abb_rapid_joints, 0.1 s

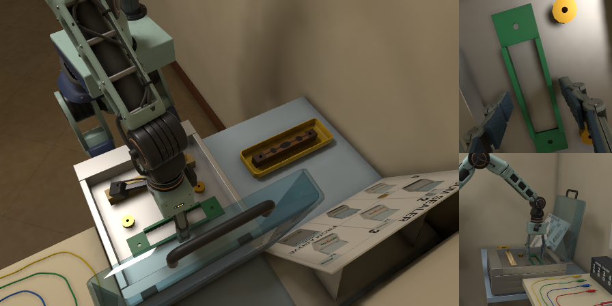R joints 33 39 26 97 -21 49 -80, 528 -128 134, -1 0 -100, -99 16 1, 66. Torso joints 363. Base. Camera 820 -252 805, -43 39 -81, 63 77 4
MoveAbsJ [33.3,38.6,25.7,97.3,-20.7,49.4,-79.8], vmax, fine, tool0;
g_MoveTo 66.3;
Set_torso [363.4];
Set_base [0.0,0.0,0.0];

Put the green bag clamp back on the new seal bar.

MoveAbsJ [33.4,39.5,25.7,97.6,-20.9,48.2,-80.2], vmax, fine, tool0;
g_MoveTo 58.3;
Set_base [-0.2,-0.1,0.0];
